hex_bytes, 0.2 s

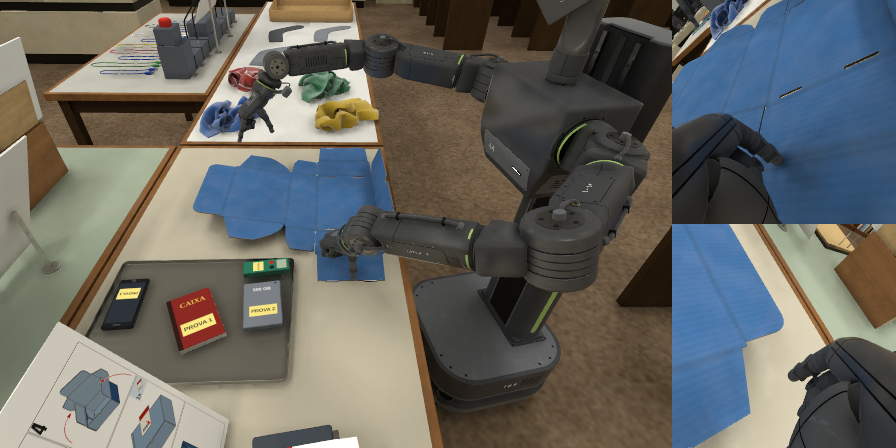R -230 541 1032, 5 100 2, -88 6 -48, 60, tips 13 -10 103, 13 89 104, 5 36 63, -9 34 55, -18 33 50. L 18 629 608, -2 100 1, 54 2 -84, 53, tips 12 7 104, 12 -80 106, 5 -37 56, -8 -35 49, -18 -34 45. Base. Camera 642, 1 65 76, 100 -1 0

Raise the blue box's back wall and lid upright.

80B81F8627AA7F07F25B580186E7F47FD7BA8118008008008008008008008008008008008008008008008718008127FB8007F47FB80080080C80080780E7FE802810800800800
